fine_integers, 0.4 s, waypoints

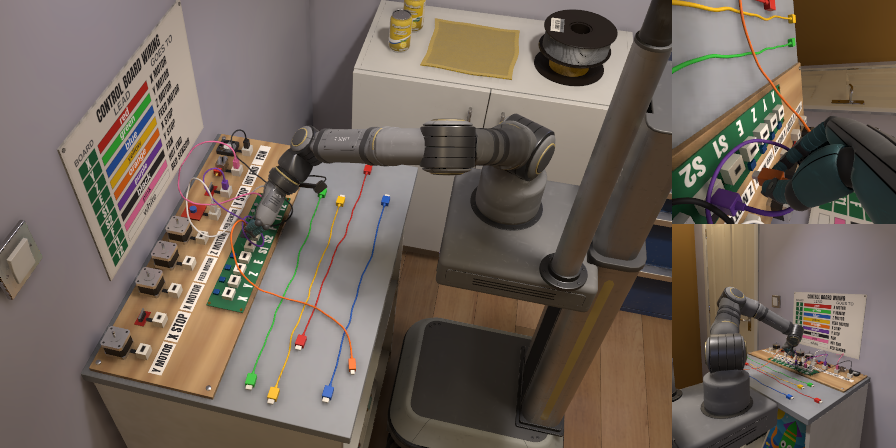R 562 199 933, 62 2 -78, -2 100 2, 1, tips 14 30 105, 13 51 106, 6 37 53. Base. Camera 163 1054 1960, 17 -66 -74, -97 -24 0
56161,19921,93281,-136,24736,286,120,1363,3049,10462,1345,5110,10561,557,3748,5260,0,0,0

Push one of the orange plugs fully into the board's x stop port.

56161,19921,92081,-49,24704,280,20,1263,3549,10262,1345,4510,10361,557,3748,5514,41,74,2
